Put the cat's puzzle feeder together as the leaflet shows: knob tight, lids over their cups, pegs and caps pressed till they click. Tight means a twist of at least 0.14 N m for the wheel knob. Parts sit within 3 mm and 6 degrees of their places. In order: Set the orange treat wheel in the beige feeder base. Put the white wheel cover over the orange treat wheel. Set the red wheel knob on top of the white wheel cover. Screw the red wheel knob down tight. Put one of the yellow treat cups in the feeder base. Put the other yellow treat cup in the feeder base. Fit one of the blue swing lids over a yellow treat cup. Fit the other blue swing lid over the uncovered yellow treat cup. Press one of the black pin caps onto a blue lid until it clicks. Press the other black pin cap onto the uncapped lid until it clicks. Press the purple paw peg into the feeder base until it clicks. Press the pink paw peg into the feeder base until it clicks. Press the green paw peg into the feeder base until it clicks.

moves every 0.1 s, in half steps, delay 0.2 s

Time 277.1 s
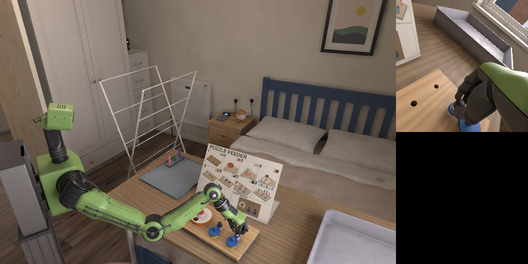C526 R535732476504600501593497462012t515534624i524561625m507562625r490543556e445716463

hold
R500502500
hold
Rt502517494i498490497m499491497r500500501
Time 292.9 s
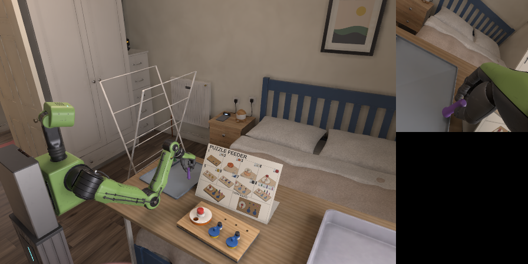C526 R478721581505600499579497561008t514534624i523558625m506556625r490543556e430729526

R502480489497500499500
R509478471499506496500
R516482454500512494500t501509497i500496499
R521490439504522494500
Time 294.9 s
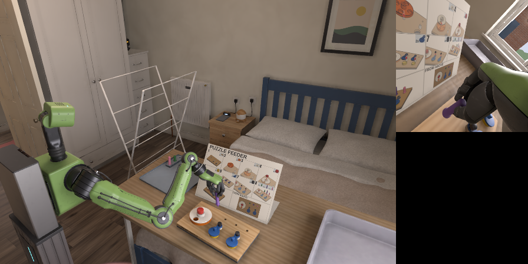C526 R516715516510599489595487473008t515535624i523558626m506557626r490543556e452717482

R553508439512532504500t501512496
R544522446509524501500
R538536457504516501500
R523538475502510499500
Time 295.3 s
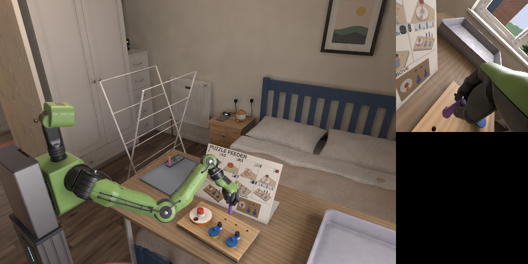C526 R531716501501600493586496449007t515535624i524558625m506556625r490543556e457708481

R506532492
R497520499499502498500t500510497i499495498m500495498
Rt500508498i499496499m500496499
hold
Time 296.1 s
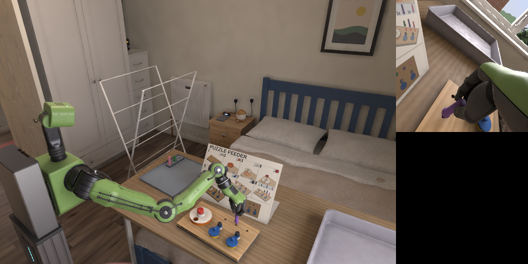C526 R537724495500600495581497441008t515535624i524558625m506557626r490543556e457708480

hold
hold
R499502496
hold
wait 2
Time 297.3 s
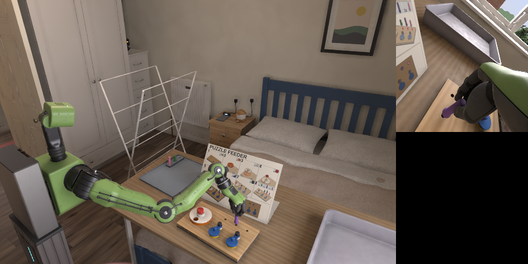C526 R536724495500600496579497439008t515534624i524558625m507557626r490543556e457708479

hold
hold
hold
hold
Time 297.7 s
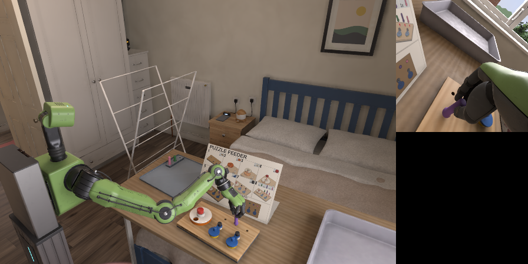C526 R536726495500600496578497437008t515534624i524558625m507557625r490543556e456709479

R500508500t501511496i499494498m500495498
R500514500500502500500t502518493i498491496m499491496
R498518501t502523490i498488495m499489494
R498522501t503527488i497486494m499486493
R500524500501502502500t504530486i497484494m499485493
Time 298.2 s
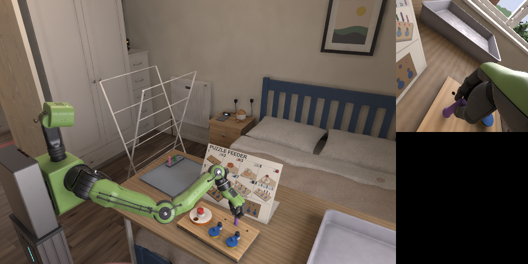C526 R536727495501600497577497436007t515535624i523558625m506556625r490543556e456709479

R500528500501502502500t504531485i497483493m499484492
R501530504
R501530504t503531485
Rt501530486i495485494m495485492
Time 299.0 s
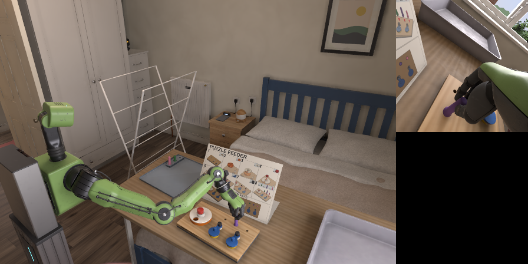C526 R536729495502600497576497436004t515538623i524559625m504554624r490543556e455710479

R502520499
R502514499t502518493i498489496m500491496
Rt501506498i499496499m500497499
Rt500499500i500501500m500501500
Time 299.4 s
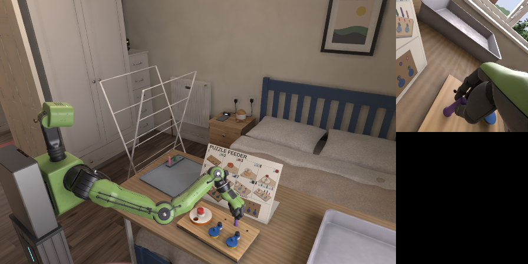C526 R536729495501600497576497436004t515538623i524559625m505554625r490543556e456710479

Rt500498500i500502500m500502500
Rt500497500i500503500m500503500
Rt500497500i499504500m500505500
Rt500492500i499507500m501512500r500498504
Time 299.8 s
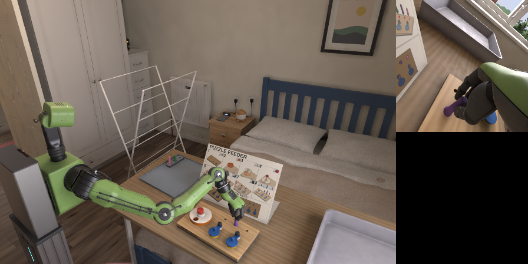C526 R536730495500600497576498435009t515535623i524561626m504556625r490543556e456710479

R498500501t500492501i500505500r500497506
Rt500495501m501506501r500497507
R498502501r500499506
R498500501
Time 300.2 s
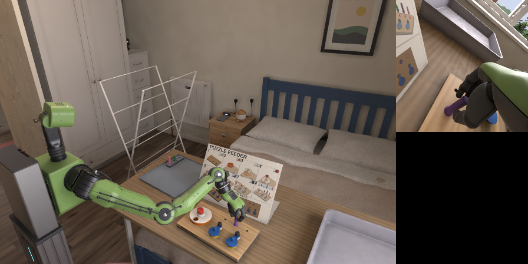C526 R536730495500600497576498436025t514527624i524567626m505567625r490540561e455710479

R498490501500498500500m501500500
R498472501500496500500
R495446504500492500500
R489428512500486500500
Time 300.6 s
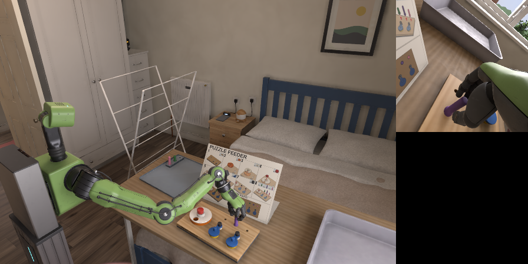C526 R536728495500600497577498436026t514526624i524568626m506567626r490540565e456710479

R475436532499482498500
R464458549497478499500
R460478555493472498500
R462492554491468499500
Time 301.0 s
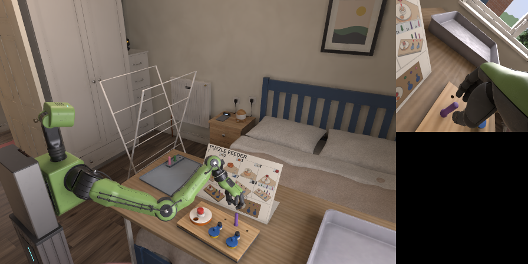C526 R532714501501600496584497445026t514526624i524568626m507567625r490540566e457706481

R458498562493466498500
R451500572494466496500
R446502581498464494500
R443502584500464494500
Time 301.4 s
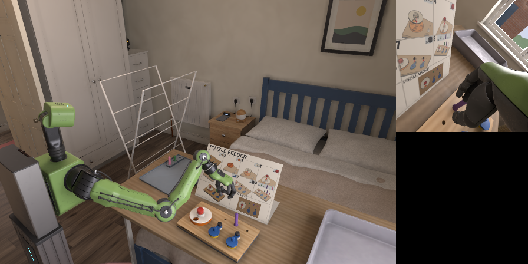C526 R523712514505599491594492468026t514526624i524568626m507567625r490540566e455711484

R443502584502464493500
R445504583502464495500
R445504585504464494500
R447502585506466494500
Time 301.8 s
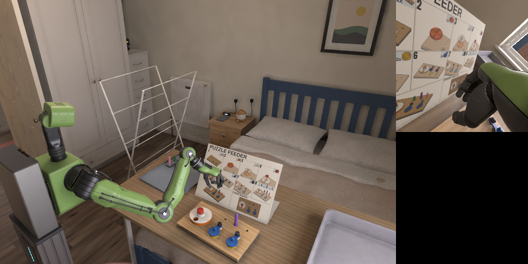C526 R511712532513599493599486495026t514526624i524568626m507567625r490540566e451719491

R445502585504464494500
R444502586505464496500
R444502586505464496500
R445502585505464496500
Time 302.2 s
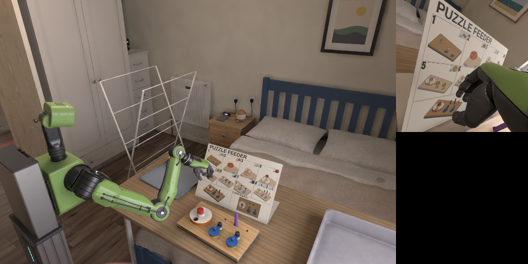C526 R499712550519598501596482522026t514526624i524568626m507567625r490540566e445725500

R446502587504466501500
R443502590502468506500
R442502595499468509500
R442502595499468509500
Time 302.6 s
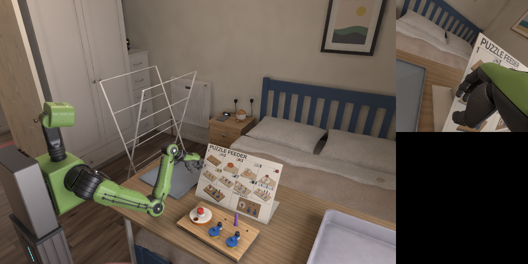C526 R487712569518598509587480545026t514526624i524568626m507567625r490540566e437730513

R442502593499468509500
R442502593497468510500
R442502595496468508500
R441502595496468508500
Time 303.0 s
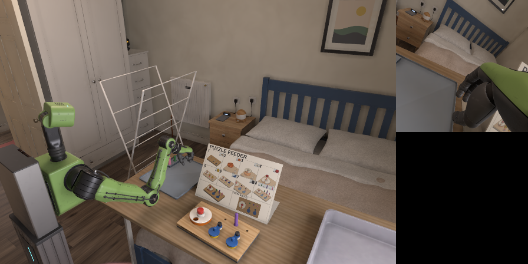C526 R474712589509599510574486566026t514526624i524568626m507567625r490540566e428727529

R441502595496468506500
R442502593495468504500
R445504585492468503500
R451506577489468500500
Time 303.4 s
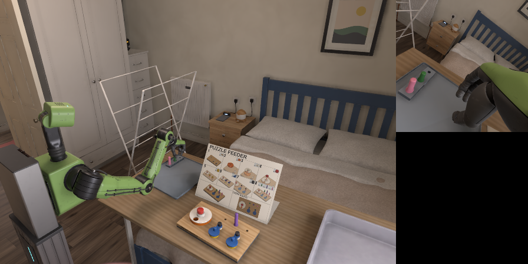C526 R461712610502600507556493582026t514526624i524568626m507567625r490540566e420721543

R458512566490470497500
R461520558495476498500
R466540553498486501500
R472556546501494504500
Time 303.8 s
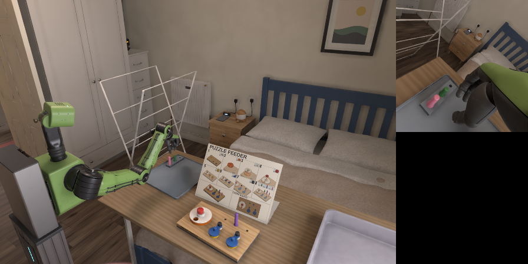C526 R450714626502600500536500593026t514526624i524568626m507567625r490540566e414712553

R482554528
R493540509503500501500
R498520501
R497506499500500500500
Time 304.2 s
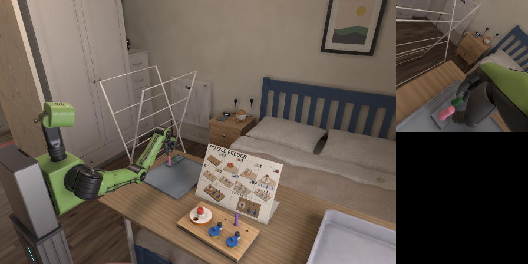C526 R445724634500600500531500595026t514526624i524568626m507567625r490540566e409711555

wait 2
R500502500
hold
R503502501
hold
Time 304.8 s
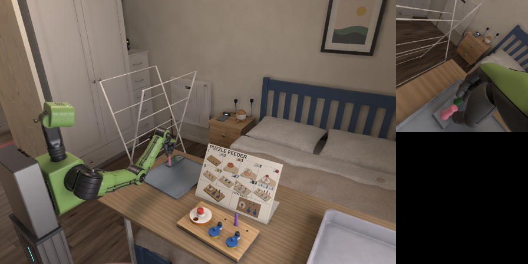C526 R445725634500600500531500595026t514526624i524568626m507567625r490540566e409713554

hold
hold
R496508501500498500500
R492518503
R494532502500498500500
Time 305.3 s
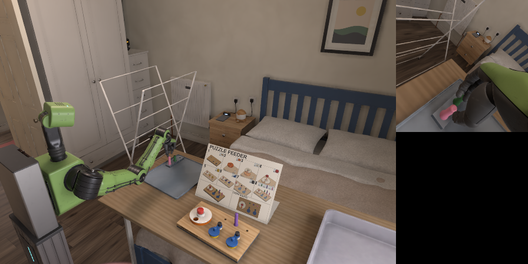C526 R445725634500600500531500595026t514526624i524568626m507567625r490540566e409713555

R498538501
R499532498
R500524500
hold
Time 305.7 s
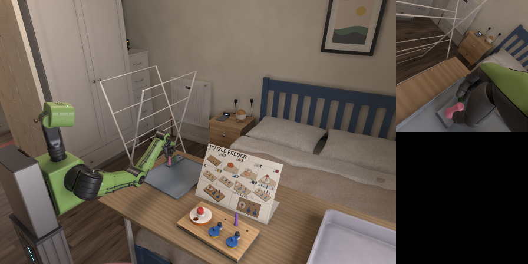C526 R445732634500600500530500595026t514526624i524568626m507567625r490540566e408715554

hold
R500502500t501504500i500495500m500495500
Rt501505500i500494500
Ri500494500m500494500
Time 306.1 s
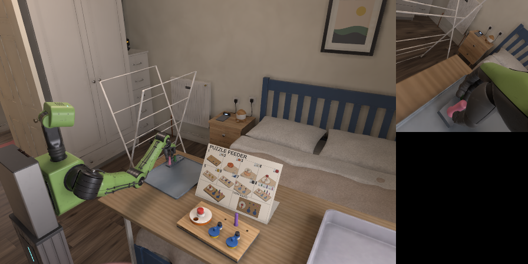C526 R445734634500600500530500595026t514526624i524568626m507567625r490540566e407717553

Rt500504500i500494500m500494500
Rt500504500i500494500m500494500
Rt500504500i500495500m500495500
Rt500502499i499498499m500498499
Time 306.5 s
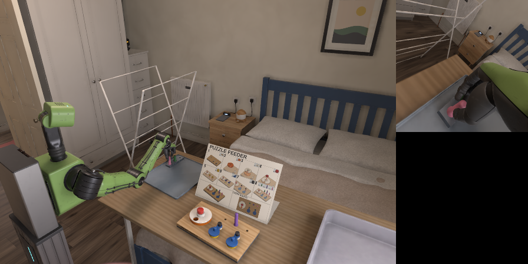C526 R445734634500600500530500595013t515532624i524560626m507560626r490540566e407717553

Rt500506498i499498499m499496498r500500499
Rt501511496i499496498m499494496r500500497
Rt501512496
Rt500512497i499495498m500493497r500500497
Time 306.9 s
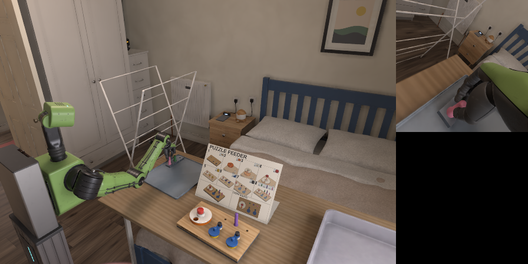C526 R445734634500600500530500595009t516533624i523556625m506559626r490540565e407717553

Rt500507498i499497499m500494498r500500497
hold
Rr500500497
Rr500501497
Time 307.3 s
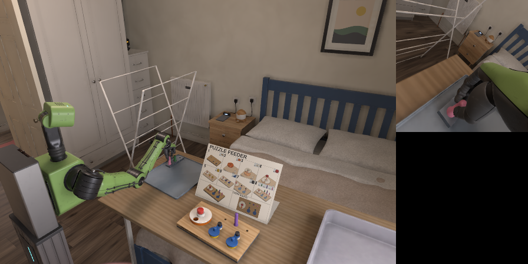C526 R445734634500600500530500595008t516534624i523555625m506559626r490540561e407717553

R500500500
R500490500
R501474497t499508498i500498499r500501498
R507456483499502498500
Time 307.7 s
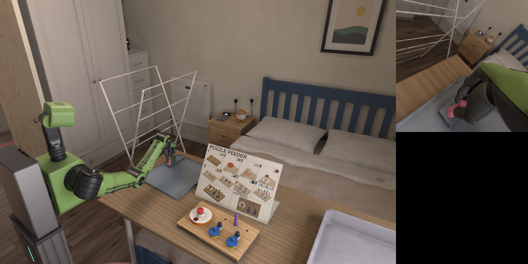C526 R445733634500600500530500595008t516534624i523555625m506558626r490541558e407717553

R516448467499504498500
R528458448503516501500r500502499
R539472431506528504500
R547480417506532504500
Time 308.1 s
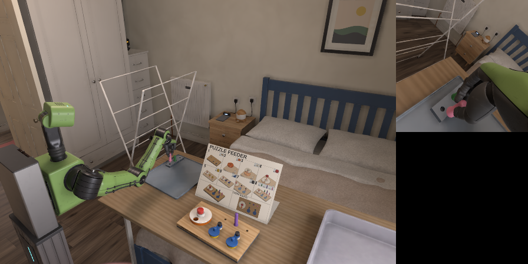C526 R447723629501600500533499594008t515534624i524555624m506558626r490542556e409715553

R549480410503530501500t500509497i499497499m500493497
R548480409502530499500t500511497
R549480406502532499500i499496499
R549480406501532497500
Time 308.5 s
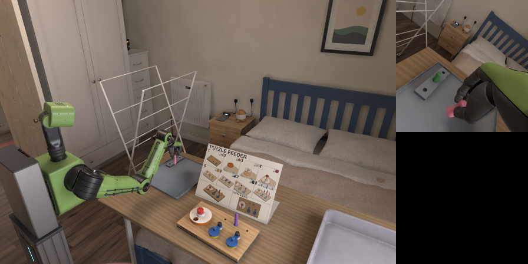C526 R457718611500600505554496584007t515534624i523555624m506558626r490544555e415721546

R551482405499532496500
R554484407499532496500m499492496
R554488408498532494500
R560492411496532495500
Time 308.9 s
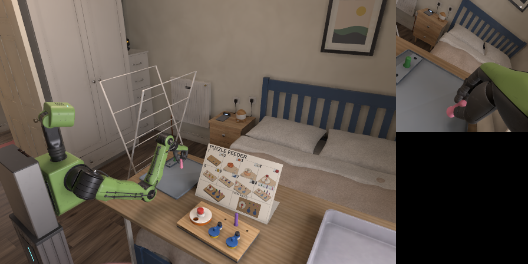C526 R468713591503600506572494569007t515534624i523555625m507558626r490544555e424725536

R563496414496532495500
R568504416497534497500t499507498i500499500m500494498
R571510420495534498500
R574514421495534498500
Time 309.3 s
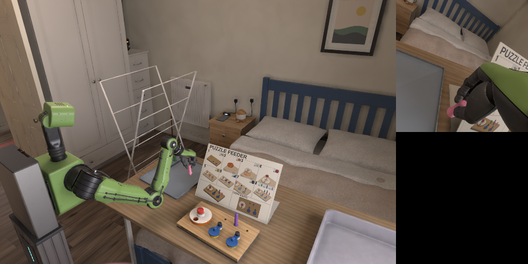C526 R482711572508600503587492549007t515534624i523554625m506558625r490544555e435726523

R575516425497534497500i499498499m500494497
R577518424497534497500
R579518423497534499500
R577518424497532499500
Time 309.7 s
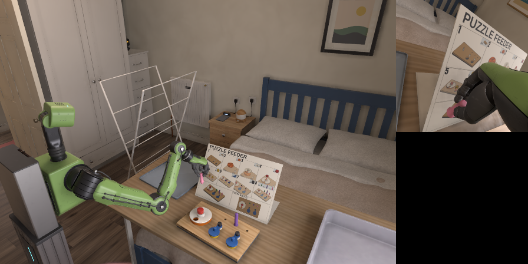C526 R498714555509600498596492525008t515534624i523555625m506559626r490544555e443724510

R576518422497532499500t500509497i500497499m500493497
R574520423499532498500t500511497
R572518423501532497500t500511496m499492496
R566516423506532498500
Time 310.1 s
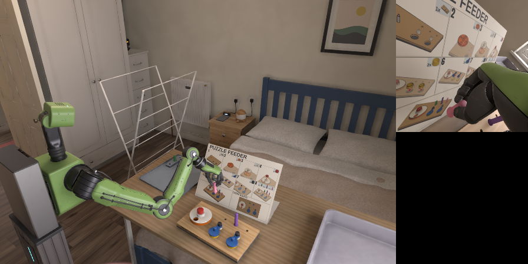C526 R516718539508600494600492500007t515534624i523555625m507559626r490544555e449720499

R561512425508534497500
R554510426506532498500i499497499
R551510422504528499500
R550508414500524500500
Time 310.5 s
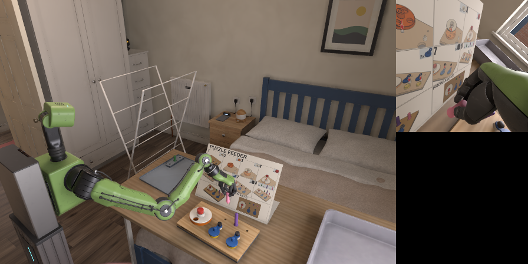C526 R530721523508600497596492475007t515535624i524555625m506558625r490544555e453715491

R549506406499522503500
R545504401501524504500
R537504402503526503500
R528510412503524503500
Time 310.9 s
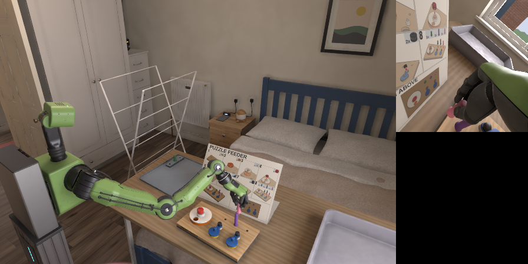C526 R542722504505600496590494457007t515534624i523554625m506558625r490544555e457708485

R521518429503520501500
R509526461502512499500
R502528487499506498500t500509498m500493497
R497520499t499507498i500498499m500494497
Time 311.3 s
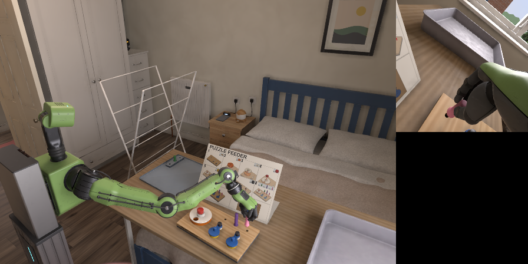C526 R549724486502600499582497443007t515534624i523554625m506558625r490544555e459701480

hold
Rm500494498
Ri499499500
hold
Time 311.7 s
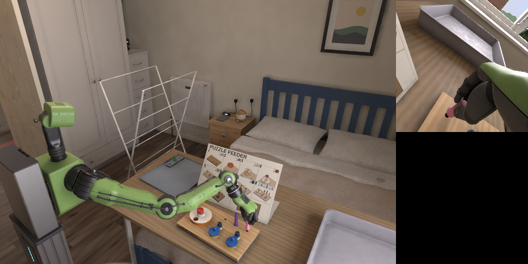C526 R549727486503600498581497441007t515534624i524554624m506558625r490544555e459702479

hold
hold
hold
R496500499500502500500
hold
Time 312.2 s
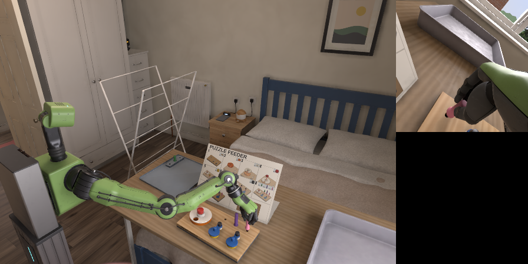C526 R549727486503600498581497441008t515534624i523555625m506559626r490544555e459702479

hold
hold
R500504500498498501500
R501504502498494501500
R501506502498494501500
